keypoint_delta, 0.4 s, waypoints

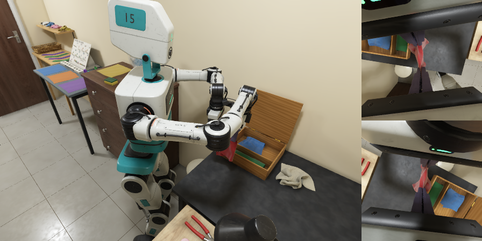R 265 664 785, -7 100 3, 41 0 91, 2. L 179 677 825, 6 100 -3, -41 0 -91, 3. Base. Camera 883, 0 58 82, 100 0 0

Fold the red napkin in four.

R500500500502500504498500496 L500500500501500504498500496 B500500618
